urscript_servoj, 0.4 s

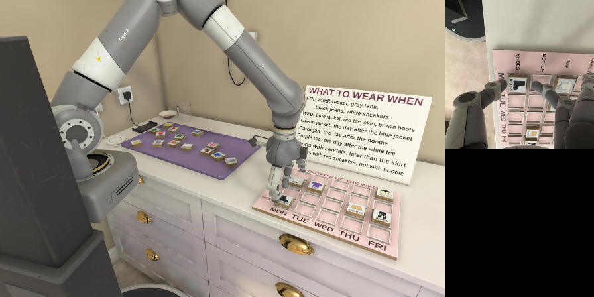R joints 34 40 -38 108 22 51 -89, 294 -470 62, 2 0 -100, 96 -28 2, 50, tips 0 -38 176, 30 121 160, 0 35 178, -30 121 160. Torso joints 733. Base. Camera -382 -500 533, 85 26 -45, 27 -96 -4
servoj([0.5921, 0.6897, -0.6625, 1.8873, 0.3893, 0.8959, -1.5567])
rq_move(172)
set_thumb([0.000, -0.038, 0.176])
set_index([0.030, 0.121, 0.160])
set_middle([0.000, 0.035, 0.178])
set_ring([-0.030, 0.121, 0.160])
set_torso([0.733])
set_base([0.000, 0.000, 0.0000])

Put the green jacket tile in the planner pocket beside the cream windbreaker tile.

servoj([0.3876, 0.5902, -0.6871, 2.0065, 0.3721, 0.8914, -1.3860])
rq_move(170)
set_thumb([0.000, -0.037, 0.176])
set_index([0.030, 0.124, 0.158])
set_middle([0.000, 0.036, 0.178])
set_ring([-0.030, 0.124, 0.157])
set_base([0.000, 0.000, -0.0004])
